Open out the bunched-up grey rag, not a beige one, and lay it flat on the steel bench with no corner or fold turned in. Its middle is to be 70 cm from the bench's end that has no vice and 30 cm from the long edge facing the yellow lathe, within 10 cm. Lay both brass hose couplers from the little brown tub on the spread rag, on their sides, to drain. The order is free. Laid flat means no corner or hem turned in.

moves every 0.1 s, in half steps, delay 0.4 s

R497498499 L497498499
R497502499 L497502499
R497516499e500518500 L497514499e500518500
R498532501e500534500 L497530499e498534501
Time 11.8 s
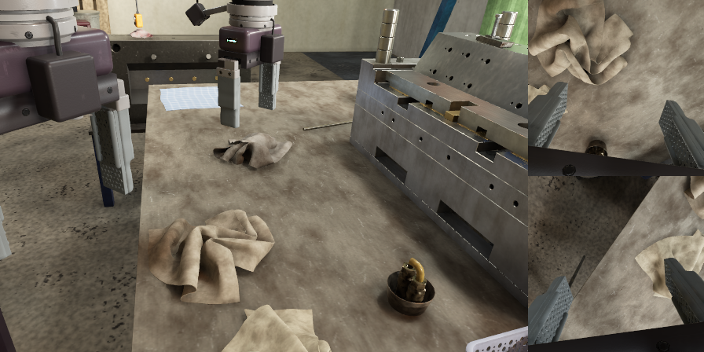C528 R462546318499600500554501584094e414439320 L498554401499600500554500584094e463436402

R496544501e500546500 L497544499e502546499
R497552499e504548500 L498552501e506550500
R497550499e504548499 L498550501e506550500
R497544499e502546499 L497544499e502544499
R497540499e500542500 L496538500e500542500
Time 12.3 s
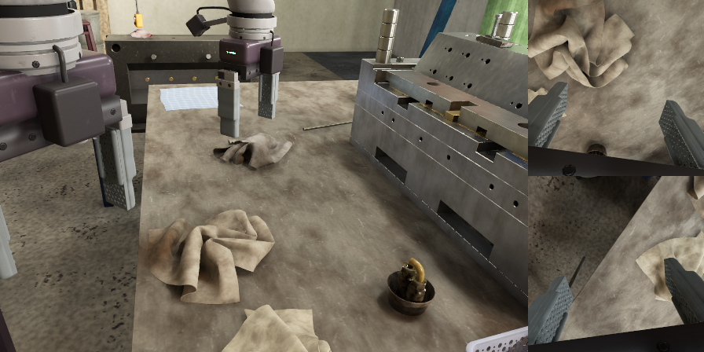C528 R462552318499600500554501584094e414445320 L498561401499600500554501584094e464442402

R496540500e500542500 L496538500e500542500
R496538500e500540500 L497536499e498540501
R498532501e496538501 L497532499e496538500
R497520499e494528500 L498520501e494526500
hold
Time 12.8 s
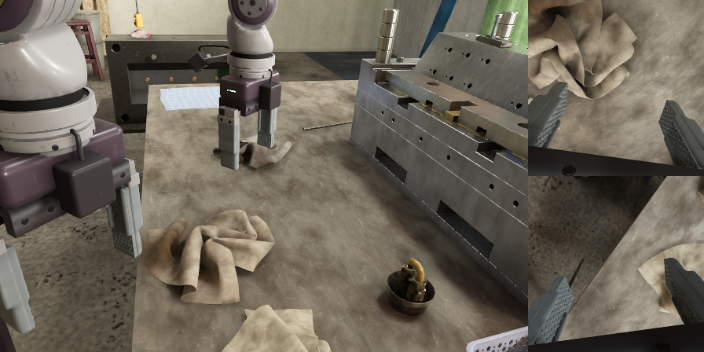C528 R462565318499600500554501584094e415458320 L498573401499600500554501584094e465454402

L497498499
hold
hold
hold
L501494519500488500500
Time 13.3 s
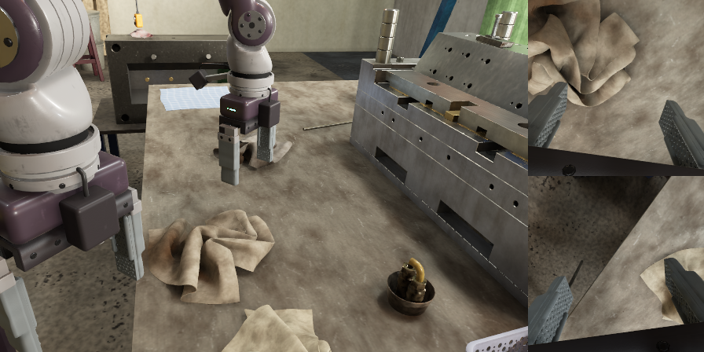C528 R462570317499600500554501584094e414463320 L498578401499600500554501584094e463460402

L502490540500476500500
R498498501 L504488554500466500500
L504486561502462499500
L505486564502460499500
L505486564502460499500
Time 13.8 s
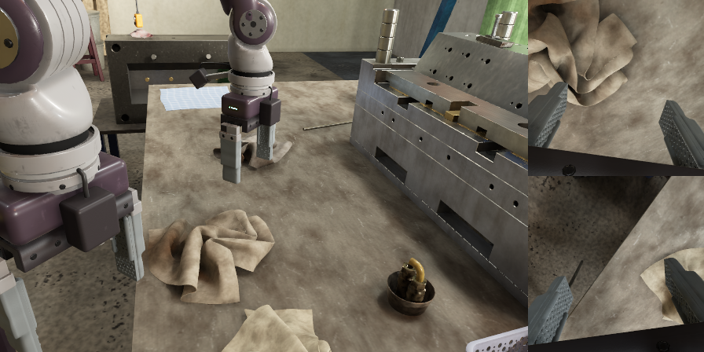C528 R462570317499600500554501584094e414463320 L499577407499600499543501590094e463459405

L504488565500460500500
L502488566500462500500
L499490565502462499500
L495492566502462499500
L491494566502462499500
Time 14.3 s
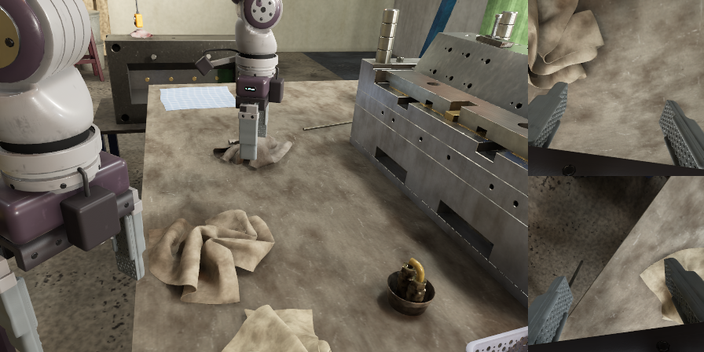C528 R462570318499600500554501584094e414463320 L501574424499600499508501600094e462459415

L489494566502460499500
L486496563503460501500
L482498565503462501500
L478502564502462499500
L473504564502462499500
